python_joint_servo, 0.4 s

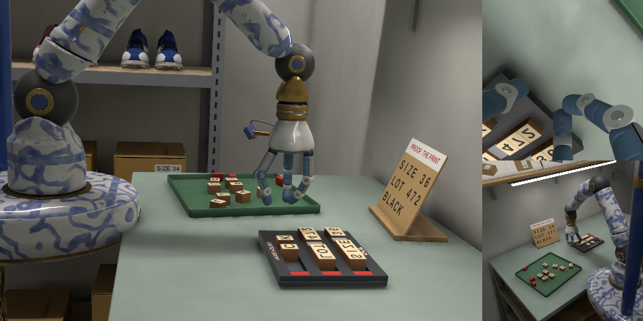R joints 2 28 -4 105 1 46 -27, 511 -46 74, 1 -2 -100, 94 35 0, 24, tips 0 -43 147, 8 4 147, -7 4 146. Torso joints 536. Base. Camera 259 -1115 372, 14 97 -21, 99 -14 5
arm.servo_j([0.039, 0.487, -0.069, 1.839, 0.025, 0.804, -0.469])
arm.gripper.move(0.024)
arm.move_thumb(0.000, -0.043, 0.147)
arm.move_index(0.008, 0.004, 0.147)
arm.move_middle(-0.007, 0.004, 0.146)
torso.move(0.536)
base.move(0.000, 0.000, 0.000)

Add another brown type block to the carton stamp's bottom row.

arm.servo_j([-0.145, 0.450, 0.012, 1.908, -0.014, 0.780, -0.376])
arm.gripper.move(0.023)
arm.move_thumb(0.000, -0.044, 0.146)
arm.move_index(0.008, 0.003, 0.147)
arm.move_middle(-0.006, 0.004, 0.146)
